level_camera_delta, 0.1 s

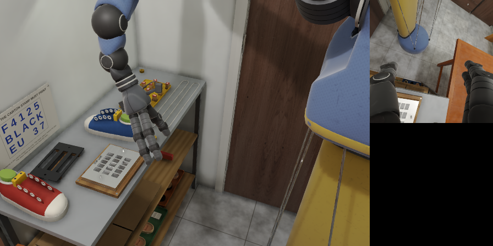R -61 610 712, 46 83 -33, -15 -29 -95, 152, tips 0 -92 177, 15 90 178, -15 90 178. Base. Camera 1670, 1 60 80, 100 -2 0

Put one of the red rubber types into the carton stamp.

R482491531505504506500t500500500i500500500m500500500 B500500500
